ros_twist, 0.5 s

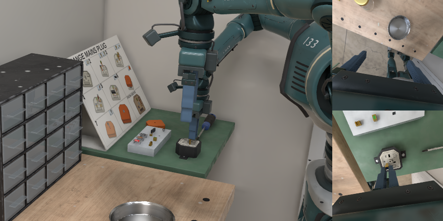R 375 -270 68, 1 0 -100, -18 -98 0, 8. L 364 262 341, 0 0 -100, 0 -100 0, 110. Base. Camera 304 1292 694, 10 -94 -34, -99 -13 7

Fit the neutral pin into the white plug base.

right_twist: {linear: {x: 0.000, y: 0.000, z: -0.031}, angular: {x: 0.00, y: 0.00, z: 0.00}}
right_gripper: {position: 0.023}
left_twist: {linear: {x: 0.000, y: 0.000, z: 0.000}, angular: {x: 0.00, y: 0.00, z: 0.00}}
left_gripper: {position: 0.110}
cmd_vel: {linear: {x: 0.000, y: 0.000}, angular: {z: 0.000}}
